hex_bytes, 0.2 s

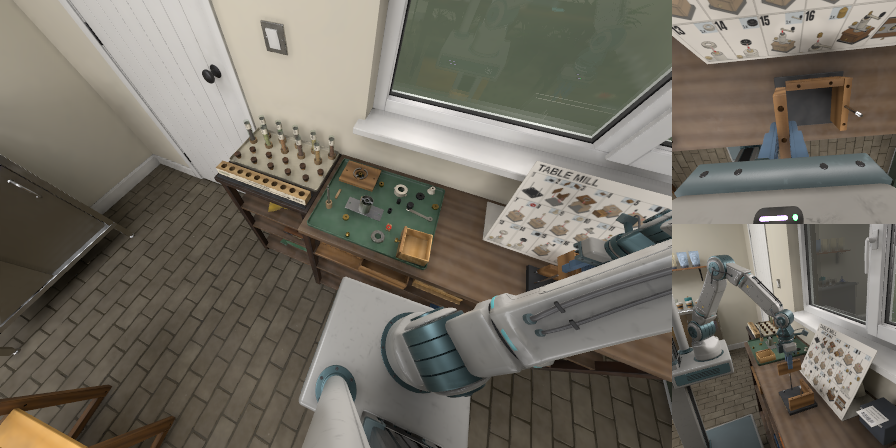R 656 602 202, 0 100 -1, 91 0 -40, 13. Base. Camera 755, 0 87 50, 100 0 0

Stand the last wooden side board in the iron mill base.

8018008C7800800800FF3800800800
